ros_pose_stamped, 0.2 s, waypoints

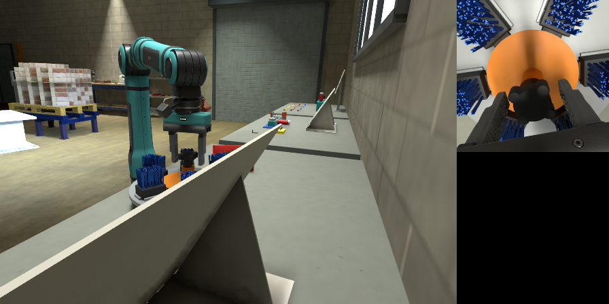R 395 -369 123, 0 0 -100, -100 5 0, 62. Camera 642 -1020 331, -20 94 -26, 98 22 2
pose: {position: {x: 0.3955, y: -0.3686, z: 0.1226}, orientation: {x: -0.689, y: 0.725, z: 0.000, w: 0.001}}
gripper: {position: 0.0623}

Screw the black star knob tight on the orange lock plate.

pose: {position: {x: 0.3952, y: -0.3679, z: 0.1233}, orientation: {x: -0.690, y: 0.723, z: 0.000, w: 0.002}}
gripper: {position: 0.0273}
